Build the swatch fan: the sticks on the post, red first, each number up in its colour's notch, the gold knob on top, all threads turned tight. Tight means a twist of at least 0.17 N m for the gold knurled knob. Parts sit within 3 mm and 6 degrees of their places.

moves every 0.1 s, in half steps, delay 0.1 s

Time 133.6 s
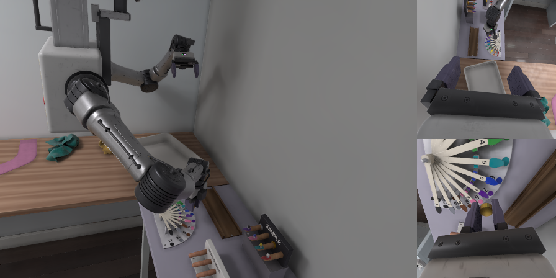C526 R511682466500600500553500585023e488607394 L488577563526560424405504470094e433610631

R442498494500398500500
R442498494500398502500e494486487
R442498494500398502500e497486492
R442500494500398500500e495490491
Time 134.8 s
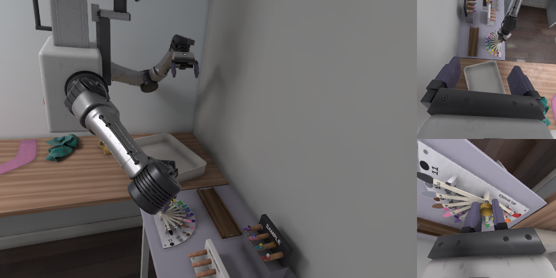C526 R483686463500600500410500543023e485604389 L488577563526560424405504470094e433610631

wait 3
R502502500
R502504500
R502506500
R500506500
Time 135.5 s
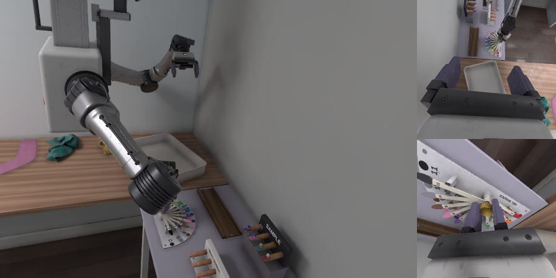C526 R483687463500600500410500543023e485605390 L488577563526560424405504470094e433610631

R500506500
R500506500
R500506500
hold
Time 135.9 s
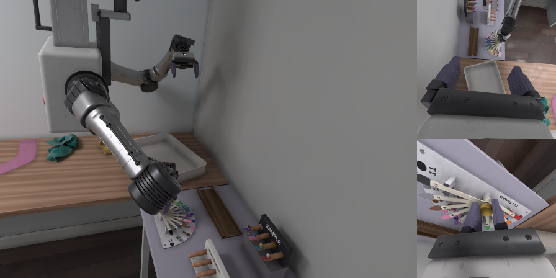C526 R483688463500600500410500543023e485605390 L488577563526560424405504470094e433610631

hold
R500502500500528500500
R500502500500560500500
R500502500500588500500
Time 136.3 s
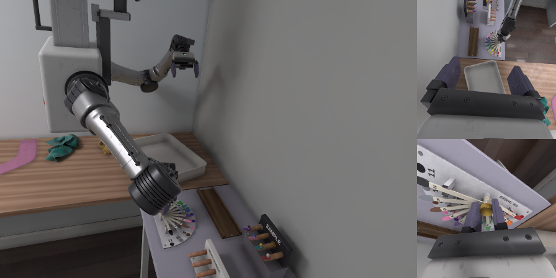C526 R483689463500600500414500550023e485606390 L488577563526560424405504470094e433610631

R500502500500604500500
R500502500500614500500
R500502500500616500500
R500502500500616500500
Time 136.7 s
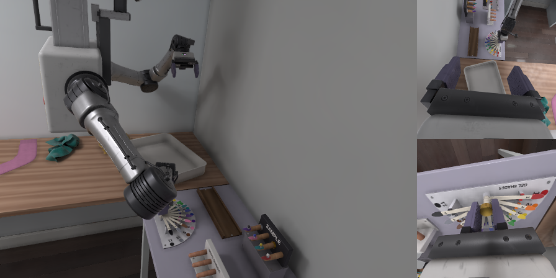C526 R483689463500600500469500595023e482608389 L488577563526560424405504470094e433610631

R500502500500616500500
R500502502500616500500e492510497
R500502502500616500500
R500502502500614500500
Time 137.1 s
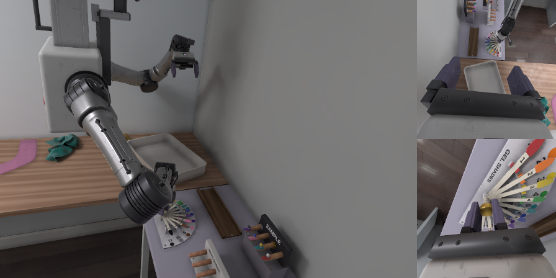C526 R483689463500600500553500585023e480611388 L488577563526560424405504470094e433610631

R502502502500614500500
R502502502500616500500
R502502502500616500500
R502502502500614500500
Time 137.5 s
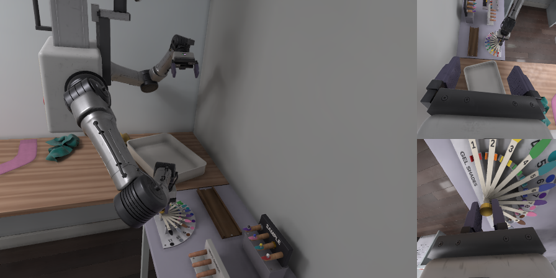C526 R483689463500600500599500516023e477614387 L488577563526560424405504470094e433610631

R502502502500614500500e492510499
R502502502500616500500
R502502500500616500500
R502502500500616500500
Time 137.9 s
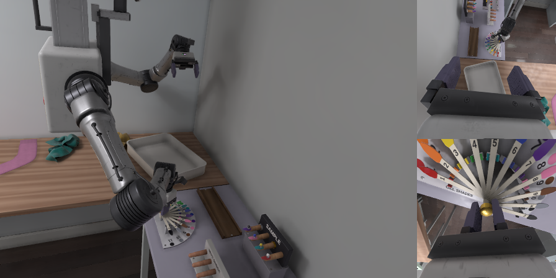C526 R483689463500600500576500435023e475617386 L488577563526560424405504470094e433610631

R502502500500614500500
R502502500500614500500
R502502500500616500500
R502502500500616500500e486514498
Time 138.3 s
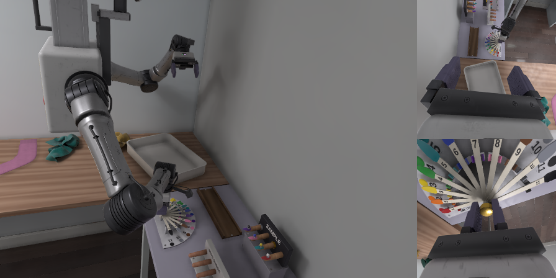C526 R483689463500600499501499400023e471620386 L488577563526560424405504470094e433610631

R502502500500614500500
R502502498500614500500
R502502498500616500500
R502502498500616500500
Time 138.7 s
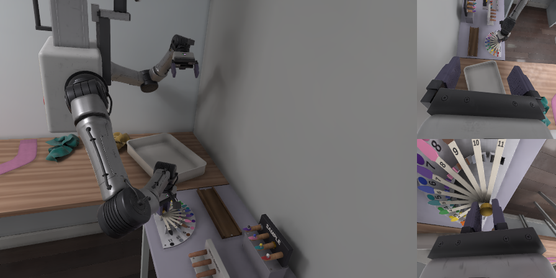C526 R483689463500600500425500434023e467624385 L488577563526560424405504470094e433610631

R502502500500610500500
R502502500500584500500e463536505
R502502502500556498500e429568514
R502502502500544498500e403590526
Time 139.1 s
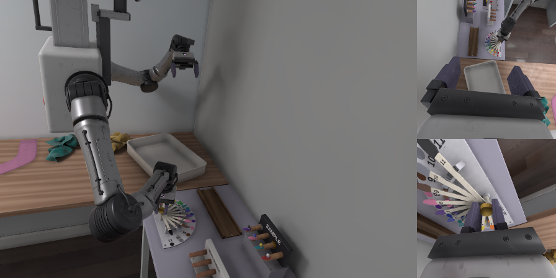C526 R483689463500600500400500505023e461629386 L488577563526560424405504470094e433610631

R502502500500530500500e423570527
R502502498500514500500
hold
hold
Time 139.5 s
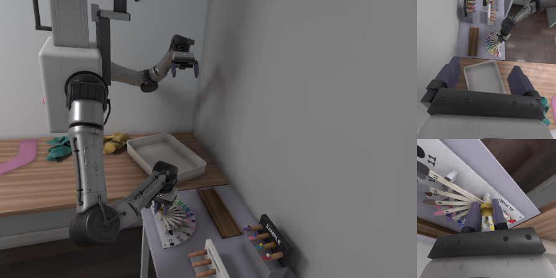C526 R483689463500600500404500527023e447642390 L488577563526560424405504470094e433610631

R500500498500500500500
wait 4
R500500498500500500500
hold
hold
hold
R500500498500498500510
R500500498500498500508
hold
hold
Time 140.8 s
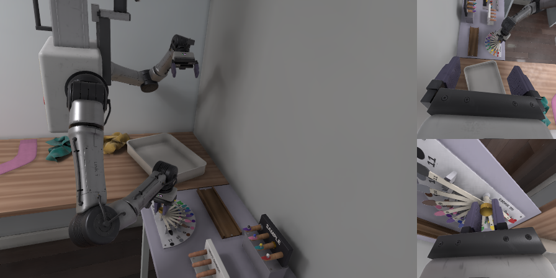C526 R483689463500600500404500528023e447642390 L488577563526560424405504470094e433610631

hold
hold
R500500502500488500500
R500502502500460500500e500500500
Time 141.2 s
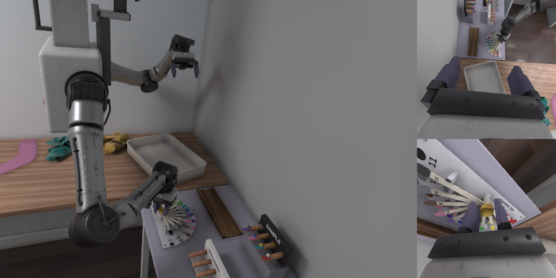C526 R483689463500600500404500528031e447642390 L488577563526560424405504470094e433610631

R502502500500430498500
R500502500500406500500
R502498498500390500500
R502498500500384500500
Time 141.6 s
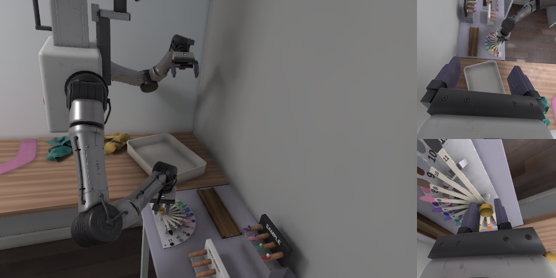C526 R483690463500600500402500481031e450639388 L488577563526560424405504470094e433610631

R500500500500384500500
R498500502500384500500
R500500500500384500500
R500500500502384502500
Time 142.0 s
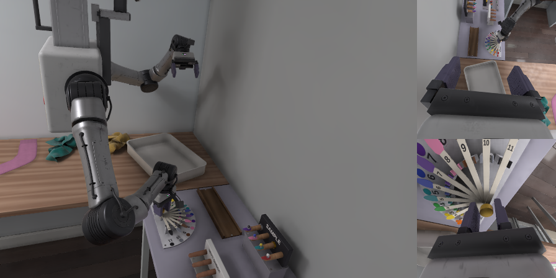C526 R483689463500600500451500413031e459632386 L488577563526560424405504470094e433610631

R500500500500384502500
R500500500500384500500
R500500502500384500500
R500500500500384500500
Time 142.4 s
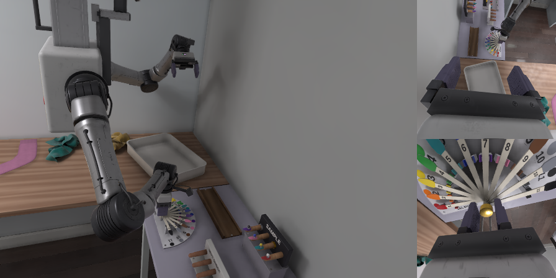C526 R483689463500600500535500406031e464626385 L488577563526560424405504470094e433610631

R500500500502384500500
R500498500500384500500
R500498500500382500500
R500500500500384500500
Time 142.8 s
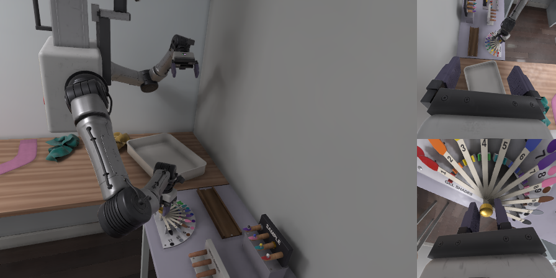C526 R483689463500600500594500467031e469622385 L488577563526560424405504470094e433610631

R500500500500384500500
R500500500500384500500
R500500500500384500500
R500500500500384500500
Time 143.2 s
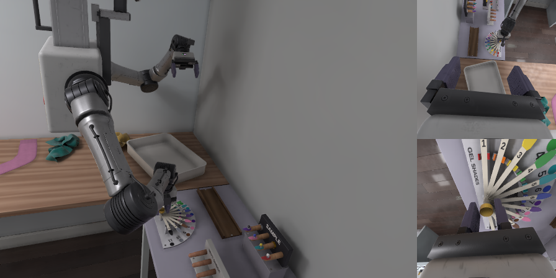C526 R483689463500600500586500551031e472619386 L488577563526560424405504470094e433610631

R500500500500384500500
R500500500500384500500
R500500500500384500500
R500500500500384500500
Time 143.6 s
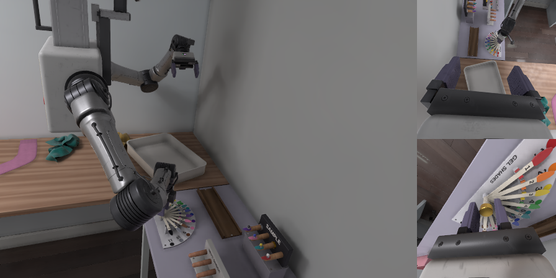C526 R483689463500600500516500599031e475616386 L488577563526560424405504470094e433610631

R500500500500384500500
R500500498500382500500
R500500500500390500500e520480505
R500500500500410500500
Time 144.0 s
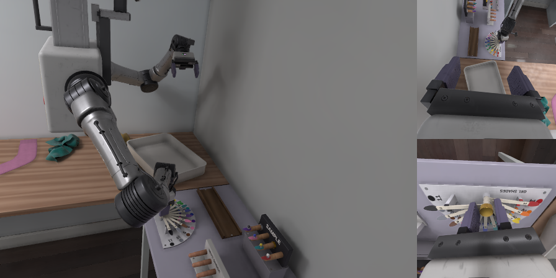C526 R483689463500600500435500576031e478613387 L488577563526560424405504470094e433610631

R502500500500436500469
R500500500500468502500
R498500500500490502500
hold
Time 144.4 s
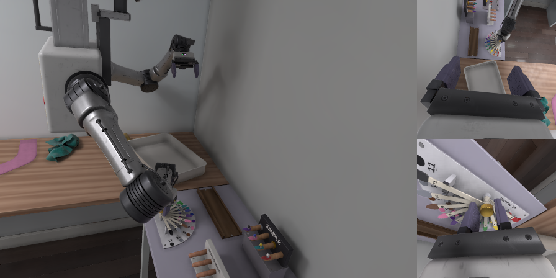C526 R483689463500600500407500536031e481610388 L488577563526560424405504470094e433610631

hold
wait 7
R502500500
hold
hold
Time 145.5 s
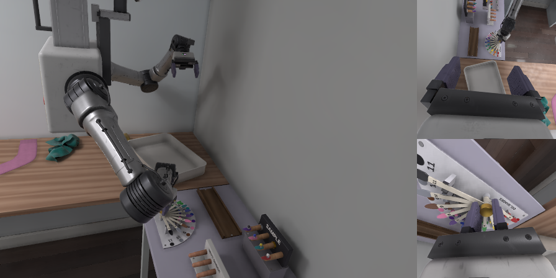C526 R483689463500600500406500535024e481610388 L488577563526560424405504470094e433610631

R502500500500530498500
R502500500500562498500
R502500500500588500500
R502500500500606500500
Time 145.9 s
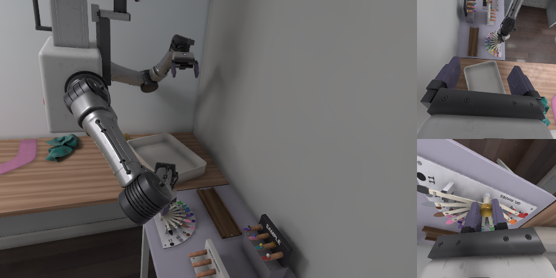C526 R483689463500600500421500562024e480611388 L488577563526560424405504470094e433610631

R502500500500614500500
R502500500498616500500
R502500500498616500500
R502500500498616500500e492510499
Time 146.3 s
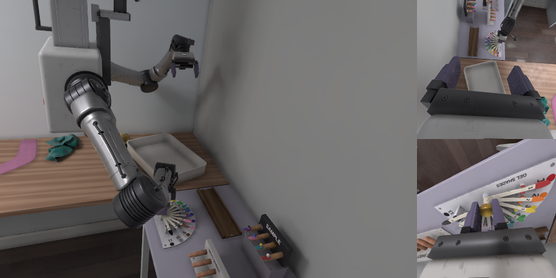C526 R483689463500600500495500600024e477614387 L488577563526560424405504470094e433610631

R502500500498616500500
R502500500498616500500
R502500500498618500500
R502500500498618502500
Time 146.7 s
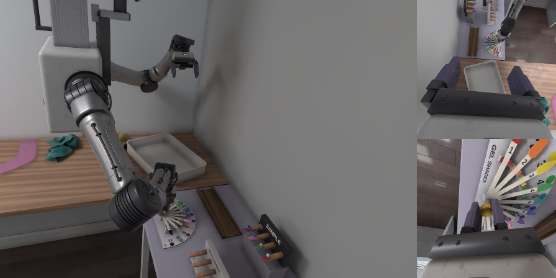C526 R483689463500600501573499568024e474616386 L488577563526560424405504470094e433610631

R502500500498616502500
R502500500500616502500
R502500500500616502500
R502500500500616502500
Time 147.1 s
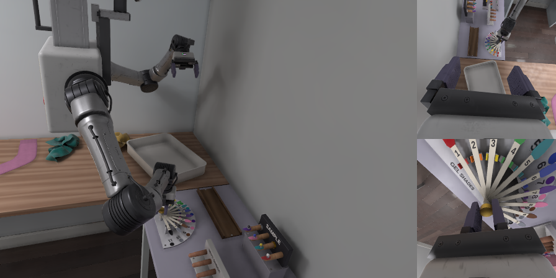C526 R483689463501600500599499488024e471620386 L488577563526560424405504470094e433610631

R502500500500616502500
R502500500500618502500e488514500
R502500500502618502500
R502500500502616502500
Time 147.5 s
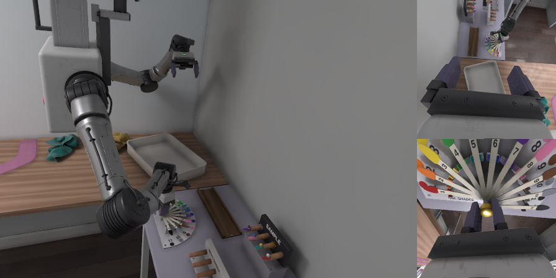C526 R483689463501600499554499416024e467624385 L488577563526560424405504470094e433610631

R502500500502616500500
R502500500502616500500
R502500500502616500500
R502500500502616500500
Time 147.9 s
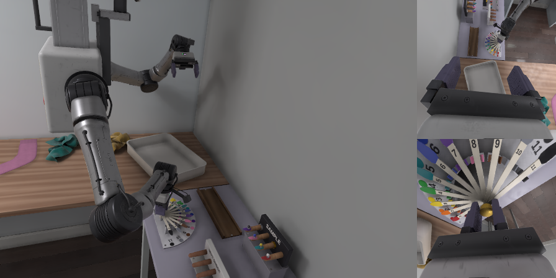C526 R483690463500600499471499404024e463628386 L488577563526560424405504470094e433610631

R502500502502616500500
R502500502500616500500
R502500502500616498500e464532509
R502500502500614498500
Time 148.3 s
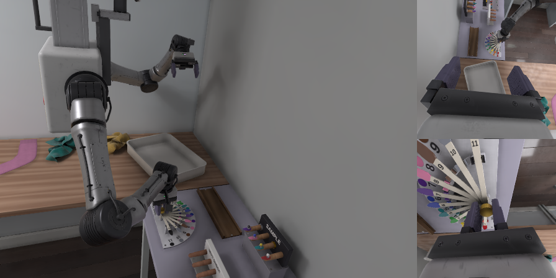C526 R483690463499600500408499461024e456635387 L488577563526560424405504470094e433610631

R502500502500598498500e451544519
R502500502500574498500e437556529
R502500500500542498500
hold
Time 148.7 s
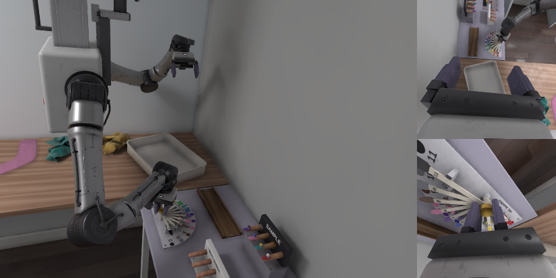C526 R483690463499600500403499525024e445644391 L488577563526560424405504470094e433610631

hold
hold
R502500500500500498510
R502500500500500498508
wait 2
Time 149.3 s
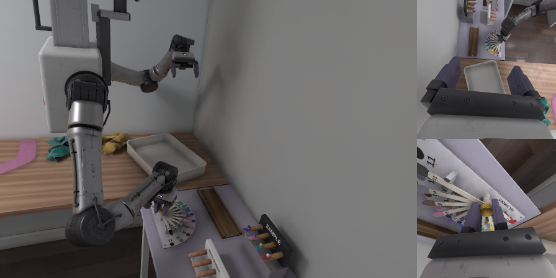C526 R483690463499600500404499528024e443646392 L488577563526560424405504470094e433610631

hold
hold
R500500502500494500500
R500500502500470500500
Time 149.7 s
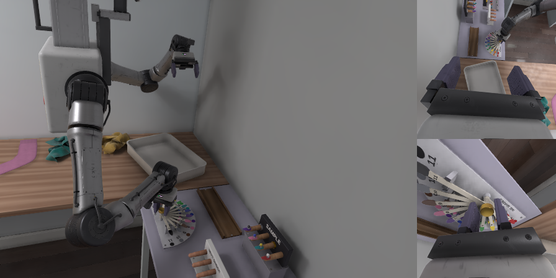C526 R484690463500600500404500527032e443646392 L488577563526560424405504470094e433610631

R502500500500442500500
R502500498500414500500
R500500498500394500500
R500500500500386500500
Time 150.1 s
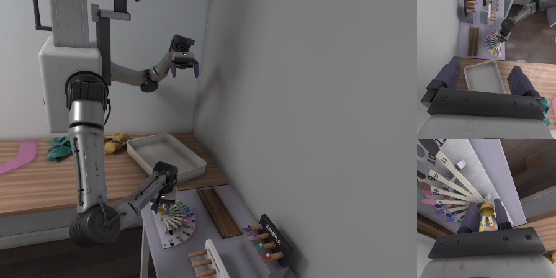C526 R484690463500600500401500487032e448641389 L488577563526560424405504470094e433610631

R500500500500384500500
R500500500500384500500
R498498500500384502500
R500498500500384502500
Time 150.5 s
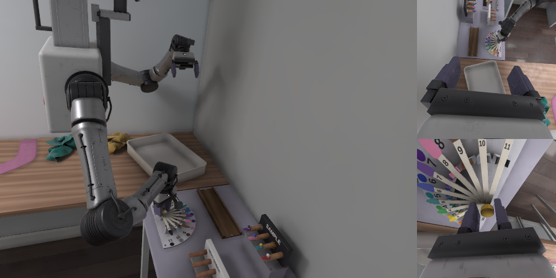C526 R484690463500600500445500416032e457633386 L488577563526560424405504470094e433610631

R500500500502384500500
R500500500502384500500
R500500500500384500500
R502500500500384500500
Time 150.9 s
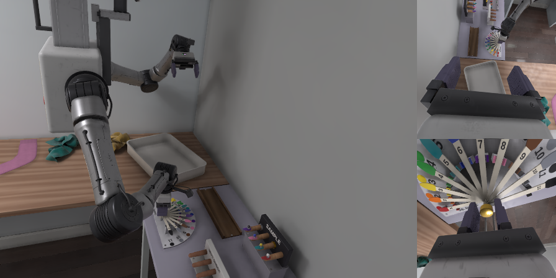C526 R483690463500600500529500404032e463627385 L488577563526560424405504470094e433610631

R500500500500384500500
R500500500500384500500
R500500500500384500500
R500500502500384500500
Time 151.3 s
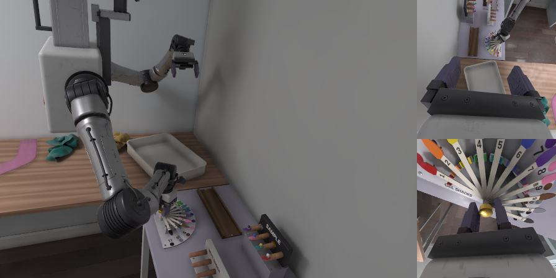C526 R484690463500600500592500461032e468623385 L488577563526560424405504470094e433610631

R500500500500384500500
R500500500500384500500
R500498500500384500500
R500498500500384500500
